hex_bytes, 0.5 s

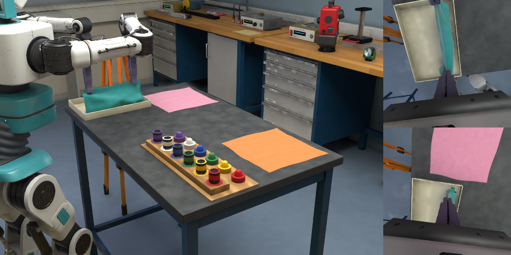R -260 546 1833, 0 100 0, 53 0 -85, 2. L -430 547 1726, 0 100 0, 53 0 -85, 2. Base. Camera 628, -1 39 92, 100 2 0

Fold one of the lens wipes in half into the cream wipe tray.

8016CB92177E7F4806F8D7FE6CD91C77D807809FFF800800800
